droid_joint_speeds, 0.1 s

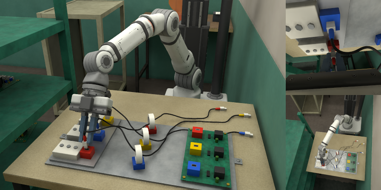R joints 22 33 71 20 42 -32, 769 -230 67, 60 1 -80, 0 100 1, 13. Torso joints 194. Base. Camera 1337 72 519, -87 -21 -45, -23 97 0

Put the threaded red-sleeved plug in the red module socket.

[0.00, 0.00, 0.08, 0.03, -0.08, -0.04, 1.00, 0.000, 0.000, 0.000, 0.00]
